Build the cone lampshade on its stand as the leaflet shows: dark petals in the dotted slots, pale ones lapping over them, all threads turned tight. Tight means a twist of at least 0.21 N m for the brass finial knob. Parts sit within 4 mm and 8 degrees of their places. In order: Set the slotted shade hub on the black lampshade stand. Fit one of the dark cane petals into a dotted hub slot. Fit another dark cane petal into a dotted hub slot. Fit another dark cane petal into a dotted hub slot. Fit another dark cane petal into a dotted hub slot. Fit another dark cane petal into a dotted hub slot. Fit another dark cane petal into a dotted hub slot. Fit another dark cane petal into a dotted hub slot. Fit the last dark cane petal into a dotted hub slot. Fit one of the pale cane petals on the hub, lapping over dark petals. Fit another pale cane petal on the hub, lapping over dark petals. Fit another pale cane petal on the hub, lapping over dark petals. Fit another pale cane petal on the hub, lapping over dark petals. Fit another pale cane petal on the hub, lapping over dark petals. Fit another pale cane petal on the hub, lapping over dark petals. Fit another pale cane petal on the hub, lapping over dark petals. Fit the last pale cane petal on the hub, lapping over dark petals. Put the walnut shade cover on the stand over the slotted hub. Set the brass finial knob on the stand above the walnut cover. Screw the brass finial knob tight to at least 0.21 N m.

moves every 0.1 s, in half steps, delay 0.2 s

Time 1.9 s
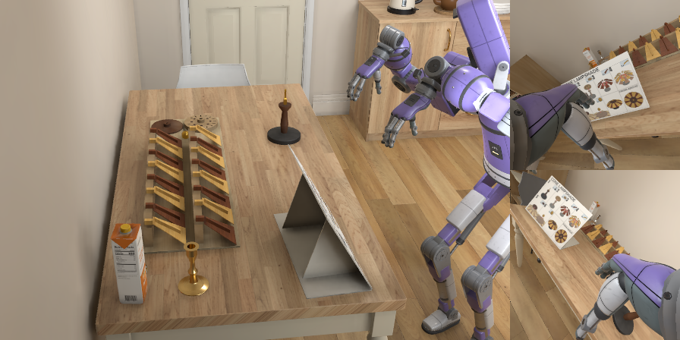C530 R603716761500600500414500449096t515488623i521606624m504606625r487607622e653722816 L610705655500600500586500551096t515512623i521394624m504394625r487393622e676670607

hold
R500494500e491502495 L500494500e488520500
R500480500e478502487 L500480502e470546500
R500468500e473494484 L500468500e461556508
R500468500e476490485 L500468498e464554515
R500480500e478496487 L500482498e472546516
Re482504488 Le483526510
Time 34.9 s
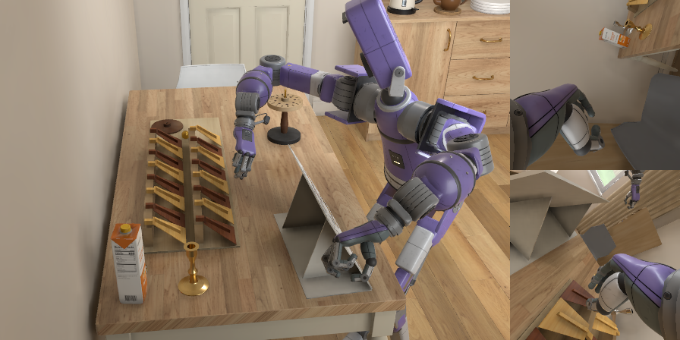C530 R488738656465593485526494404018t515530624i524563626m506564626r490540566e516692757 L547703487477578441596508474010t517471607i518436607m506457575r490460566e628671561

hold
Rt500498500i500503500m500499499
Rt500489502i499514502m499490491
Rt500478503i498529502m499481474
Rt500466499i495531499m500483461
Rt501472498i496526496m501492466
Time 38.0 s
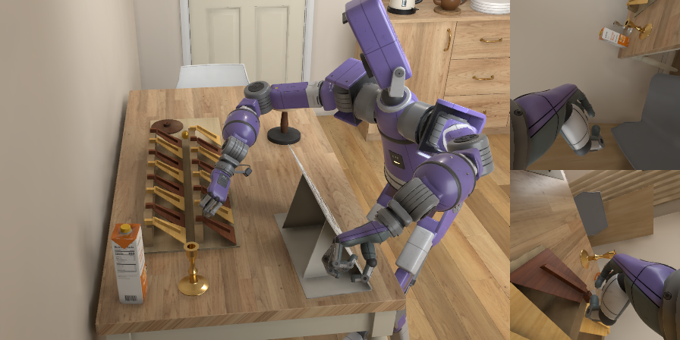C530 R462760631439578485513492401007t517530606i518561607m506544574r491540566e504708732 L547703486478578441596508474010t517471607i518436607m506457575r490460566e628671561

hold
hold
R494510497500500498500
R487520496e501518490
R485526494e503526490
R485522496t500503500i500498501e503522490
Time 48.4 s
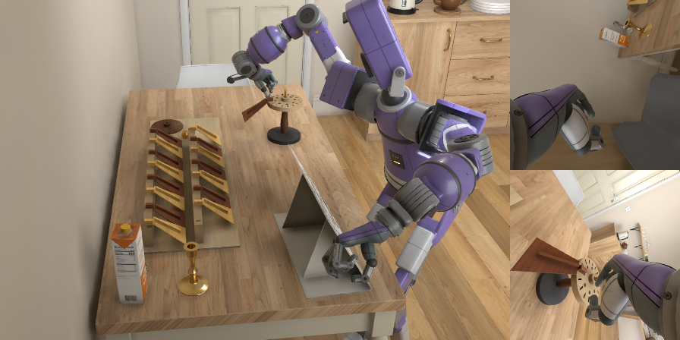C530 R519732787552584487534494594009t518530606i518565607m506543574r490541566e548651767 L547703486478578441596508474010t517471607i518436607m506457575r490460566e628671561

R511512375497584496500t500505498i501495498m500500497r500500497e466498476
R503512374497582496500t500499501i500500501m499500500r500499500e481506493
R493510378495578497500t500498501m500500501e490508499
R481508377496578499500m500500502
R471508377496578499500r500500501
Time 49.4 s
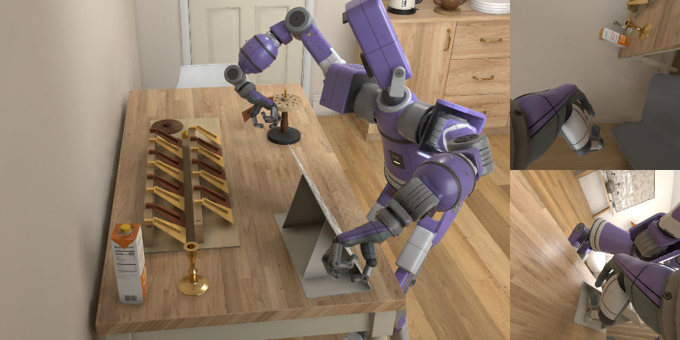C530 R508736720496581441598493484008t518531606i518564608m506543574r490540566e540652762 L547703486478578441596508474010t517471607i518436607m506457575r490460566e628671561

R423512400496556501500
R416514405496554503500
R412518407498550502500
R409520412498548502500
R405522414496544503500
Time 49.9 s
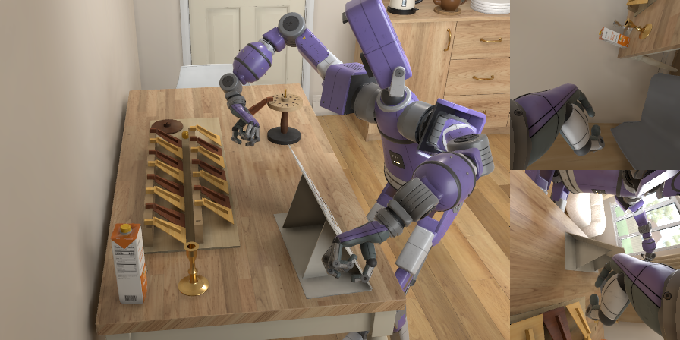C530 R485738693468580449578492438008t518531606i518564608m506543574r490540566e531658760 L547703486478578441596508474010t517471607i518436607m506457575r490460566e628671561

R402522419496542503500
R400526423498540502500
R401526427499538504500
R400526431499536504500
R398528433498534502500
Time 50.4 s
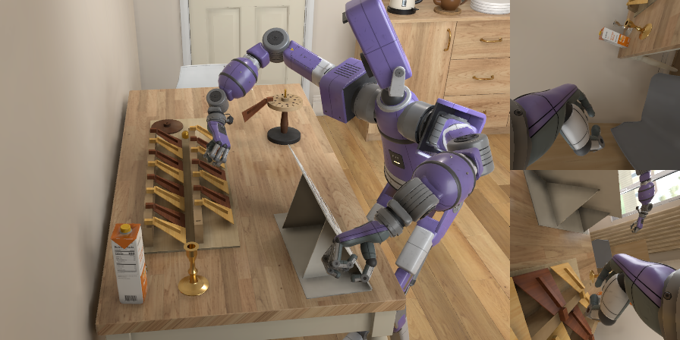C530 R459744672451579464551492414008t518531606i518564608m506543574r490540566e516670750 L547703486478578441596508474010t517471607i518436607m506457575r490460566e628671561

R395532430498534502500
R395538430499534504500
R400540433499532504500
R413542443498528502500
R434542459500520502500
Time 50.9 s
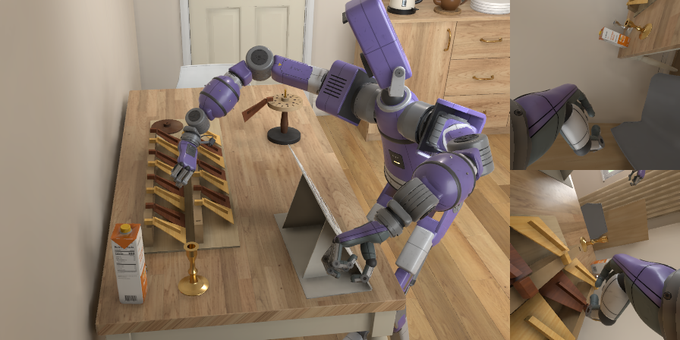C530 R432753654442578479524492403008t518531606i518564608m506543574r490540566e503679725 L547703486478578441596508474010t517471607i518436607m506457575r490460566e628671561

R458534476500512502500
R478522489
R490512499
R496504501500502502500
hold
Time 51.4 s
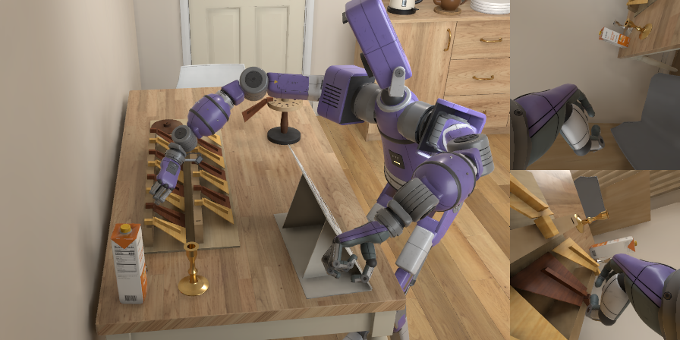C530 R421760648440578485514492401008t518531606i518564608m506543574r490540566e500688712 L547703486478578441596508474010t517471607i518436607m506457575r490460566e628671561

hold
hold
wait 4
R490510499
R482520499500502500500
R479524497
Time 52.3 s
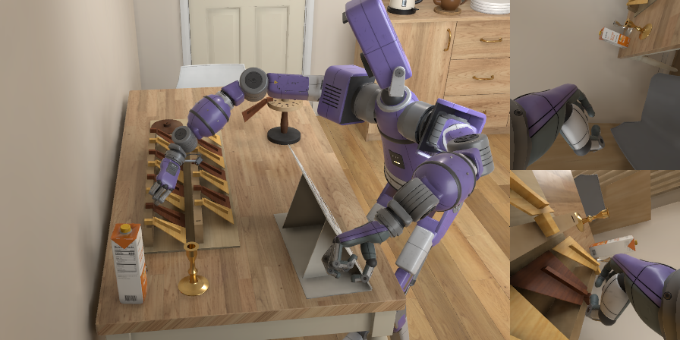C530 R421761648439578485514492401008t518531606i518564608m506543574r490540566e500689711 L547703486477578441596508474010t517471607i518436607m506457575r490460566e628671561

R483520496t500503500i500497500
R488514498t500505500i501495500
R494508499i501495500
R498504498i501495500
Rt500497500i500499500
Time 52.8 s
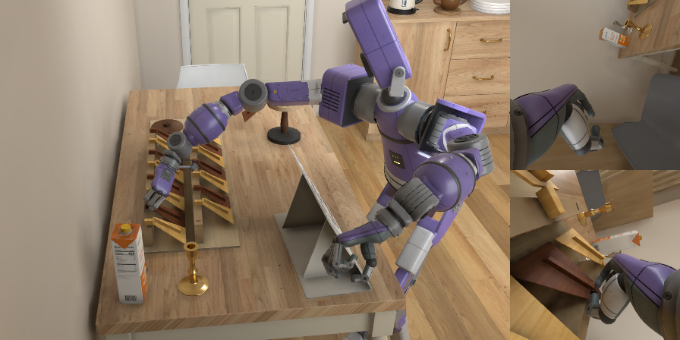C530 R417766648439578486513492401002t518534606i519560608m506543574r490540566e499696706 L547703486478578441596508474010t517471607i518436607m506457575r490460566e628671561

Rt501504497i501494496m500500499r500500499
Rt501512493i502488492m500500497r500500497
R500500500t502517490i503485490 L500504502t500499500
R500492500499500504500m500500497r500500497 L505526507i500501500
R502482500499500508500t502518490i503483490m500500497r500500497 L512550512e541518490
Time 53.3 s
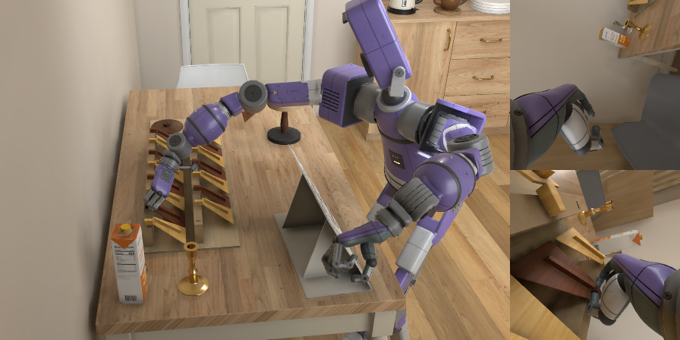C530 R416766648439578486513492401001t518534606i519557607m506543572r490540564e499696706 L547704487478578441596508474010t517470607i518436607m506457575r490460566e628671561

R502474502498500512500m500500497 L516566516
R504472499498500514500m500500497r500501497 L516570516
R502480502498500514500m500500497 L510560513
R496484501498500512500t502518489m500500497r500501497 L503546508
R478484499 L502526502
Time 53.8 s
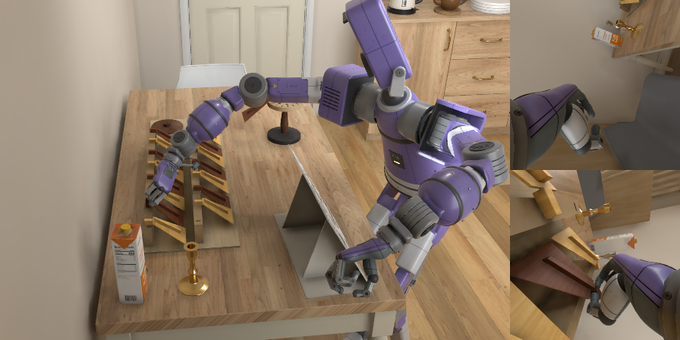C530 R417760647431570485514492401001t518534606i519557608m506544567r490541559e500692714 L550719490478578441596508474008t517470606i518436607m506457574r490460566e638676559

R463478495500500500500m500500497r500501498
R467464495501500492500
R479450497502500486500 L498500500
R496432499503498490500m500502499r500501499
R512418498501496496500
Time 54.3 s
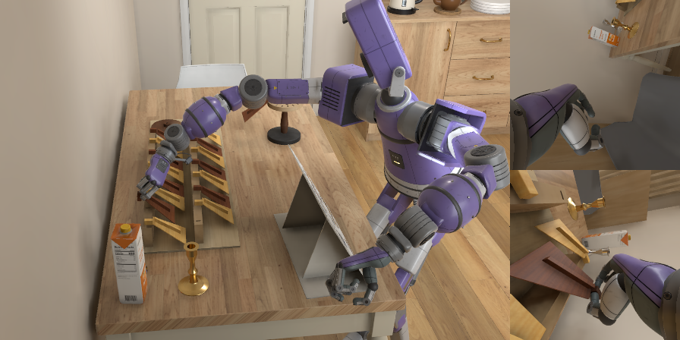C530 R410752647433572485514492401001t518535606i519557608m506544563r490542557e499691705 L550723490478578441596508474008t517470606i518436607m506457574r490460566e638677559

R542416500500488498500
R572420498499478496500
R596434497499472496500
R607450497501468494500
R613456498501466494500
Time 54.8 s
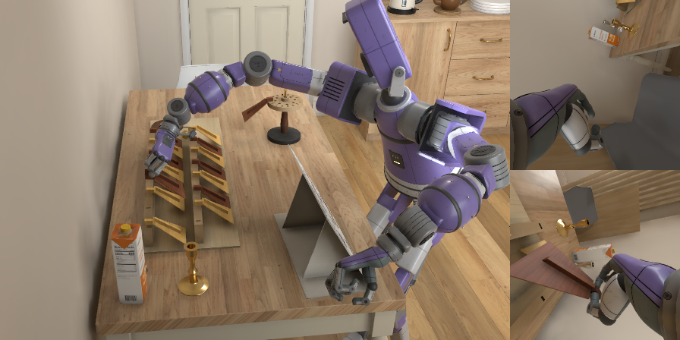C530 R424731646438574475527491404002t518535606i519557608m506546563r490543556e503670717 L550723491477578441596508474008t517470606i518436607m506457574r490460566e638677559

R613456498501466494500
R615456500501464494500
R611458503503464492500
R611458503503466494500
R605460503503468494500
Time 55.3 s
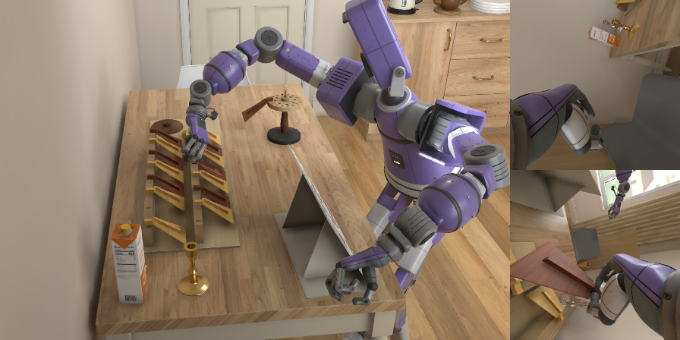C530 R455719645452578459555490417002t518535606i519557608m506546563r490543556e512657731 L550723491477578441596508474008t517470606i518436607m506457574r490460566e638677559

R585472504503474494500
R563486503501480496500
R535494501502488498500
L500500500
hold
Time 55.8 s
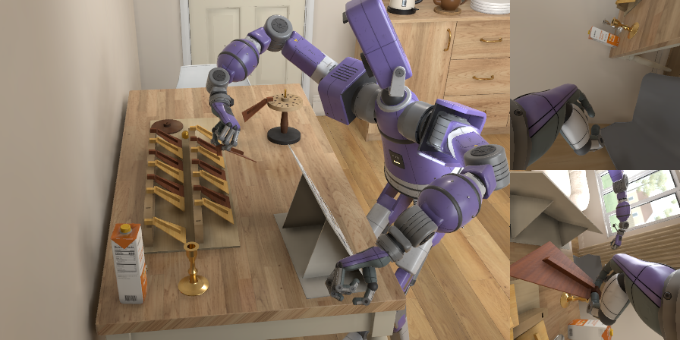C530 R476713646464580452571490430002t518535606i519557608m506546563r490543556e518652737 L550723491477578441596508474008t517470606i518436607m506457574r490460566e638677559

hold
B500499498
B500497492
B500495484
B500492476
